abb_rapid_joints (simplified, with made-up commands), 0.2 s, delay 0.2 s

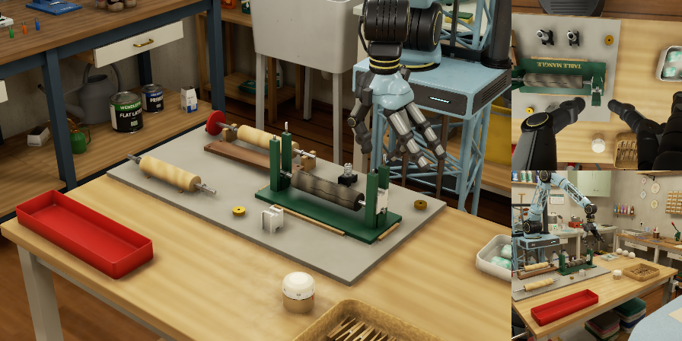R joints -12 22 11 106 -5 52 -61, 632 225 213, 0 0 -100, 6 100 0, 39, tips 0 -32 176, 30 125 157, 0 30 178, -30 122 159. Torso joints 491. Base. Camera 1923 915 936, -69 -55 -47, -61 79 -2
MoveAbsJ [-12.5,22.1,11.0,106.2,-5.0,52.3,-61.1], v10, fine, tool0;
g_MoveTo 39.2;
Set_thumb [0.0,-32.4,175.7];
Set_index [30.3,124.6,157.0];
Set_middle [0.0,30.1,178.2];
Set_ring [-30.3,122.1,159.3];
Set_torso [491.4];
Set_base [0.0,0.0,0.0];

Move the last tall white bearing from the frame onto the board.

MoveAbsJ [-12.3,25.9,10.5,109.6,-3.9,44.0,-62.7], v200, fine, tool0;
g_MoveTo 39.0;
Set_thumb [0.0,-32.1,175.7];
Set_index [30.3,124.5,157.1];
Set_middle [0.0,30.2,178.1];
Set_ring [-30.3,125.7,155.8];
Set_torso [490.5];
